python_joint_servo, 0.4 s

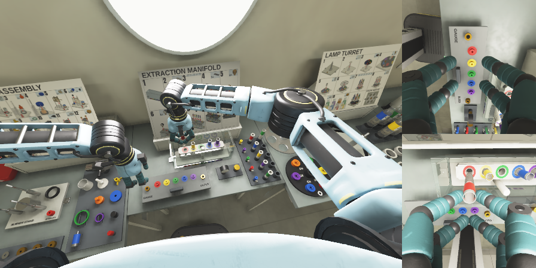R joints 79 6 -93 75 -100 83 -26, 471 39 199, -1 -1 -100, 10 -99 0, 11, tips 19 -13 131, 19 14 131, -19 7 129, -19 -7 129. L joints 104 57 -125 134 -101 69 84, 331 187 205, 0 0 -100, 99 13 0, 31, tips 19 23 131, 19 -23 131, -19 -23 131, -19 23 131. Torso joints 828. Base. Head -5 55. Camera 126 -4 717, 57 -5 -82, -9 -100 0
right.servo_j([1.375, 0.098, -1.624, 1.301, -1.737, 1.457, -0.457])
right.gripper.move(0.011)
right.move_thumb(0.019, -0.013, 0.131)
right.move_index(0.019, 0.014, 0.131)
right.move_middle(-0.019, 0.007, 0.129)
right.move_ring(-0.019, -0.007, 0.129)
left.servo_j([1.819, 0.995, -2.175, 2.345, -1.759, 1.196, 1.471])
left.gripper.move(0.031)
left.move_thumb(0.019, 0.023, 0.131)
left.move_index(0.019, -0.023, 0.131)
left.move_middle(-0.019, -0.023, 0.131)
left.move_ring(-0.019, 0.023, 0.131)
torso.move(0.828)
base.move(0.000, 0.000, 0.000)
head.move(-0.089, 0.961)

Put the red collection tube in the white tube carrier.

right.servo_j([1.334, 0.085, -1.652, 1.266, -1.768, 1.406, -0.469])
right.gripper.move(0.000)
right.move_thumb(0.019, -0.008, 0.129)
right.move_index(0.019, 0.006, 0.128)
right.move_middle(-0.019, 0.008, 0.129)
right.move_ring(-0.019, -0.008, 0.129)
left.servo_j([1.819, 0.997, -2.176, 2.346, -1.759, 1.196, 1.470])
left.gripper.move(0.030)
head.move(-0.092, 0.960)
